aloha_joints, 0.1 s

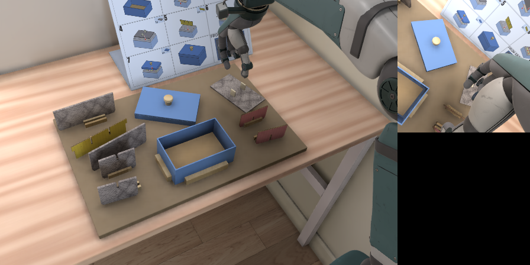R joints 24 18 83 69 0, 527 -189 215, -41 19 -89, 81 -37 -45, 43, tips 15 7 120, 15 86 121, 6 44 74. Torso joints 486. Base. Camera 172 380 777, 40 -51 -76, -74 -67 6
[0.416, 0.314, 1.443, 1.206, 0.007, 0.45, 0.015, 0.007, 0.120, 0.015, 0.086, 0.121, 0.006, 0.044, 0.074, 0.486, 0.000, 0.000, 0.000]

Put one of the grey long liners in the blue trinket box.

[0.370, 0.309, 1.435, 1.343, 0.009, 0.39, 0.015, 0.012, 0.112, 0.015, 0.082, 0.113, 0.006, 0.044, 0.074, 0.486, 0.000, 0.000, 0.000]
